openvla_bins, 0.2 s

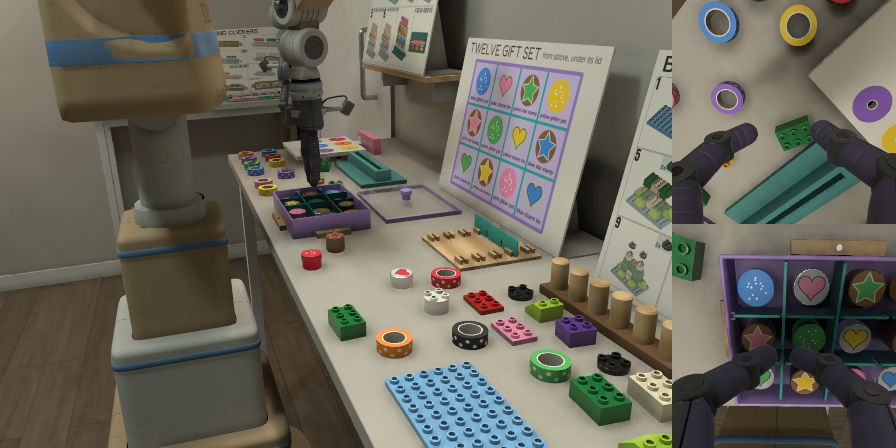R -44 -88 1151, 5 94 33, 24 31 -92, 8, tips 0 -13 146, 0 12 146. L -95 -246 1450, 5 94 33, 44 -32 84, 38, tips 0 27 146, 0 -27 147. Base. Camera 363, -5 -94 -33

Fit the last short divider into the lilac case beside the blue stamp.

133 120 121 128 135 131 11 128 130 128 128 125 127 128 128 128 128 128 128 77 128 128 128 128 128 128 128 128 128
